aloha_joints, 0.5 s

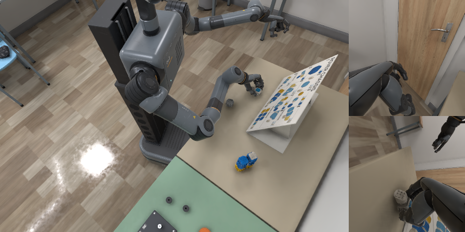R joints 49 12 -84 88 -4 -60 25, 512 172 23, 61 -23 -76, 36 93 0, 29, tips 16 22 123, 25 68 125, 6 68 124, -13 40 62. L joints -5 40 18 101 46 -51 50, 570 521 119, 48 -47 -74, -71 -70 -1, 22, tips 17 -20 107, 26 -73 109, 6 -44 75, -13 -40 66. Torso joints 610. Base. Camera 404 -598 1003, -25 44 -86, 94 32 -11
[-0.086, 0.703, 0.322, 1.758, 0.808, -0.898, 0.866, 0.23, 0.017, -0.020, 0.107, 0.026, -0.073, 0.109, 0.006, -0.044, 0.075, -0.013, -0.040, 0.066, 0.849, 0.213, -1.468, 1.544, -0.071, -1.051, 0.439, 0.30, 0.016, 0.022, 0.123, 0.025, 0.068, 0.125, 0.006, 0.068, 0.124, -0.013, 0.040, 0.062, 0.610, 0.000, 0.000, 0.000]

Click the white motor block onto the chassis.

[-0.086, 0.701, 0.321, 1.757, 0.807, -0.896, 0.865, 0.23, 0.017, -0.020, 0.108, 0.026, -0.073, 0.109, 0.006, -0.044, 0.074, -0.013, -0.040, 0.066, 0.887, 0.248, -1.442, 1.634, -0.016, -1.110, 0.411, 0.15, 0.021, 0.056, 0.112, 0.023, 0.049, 0.119, 0.006, 0.052, 0.118, -0.013, 0.041, 0.058, 0.611, 0.000, 0.000, 0.000]
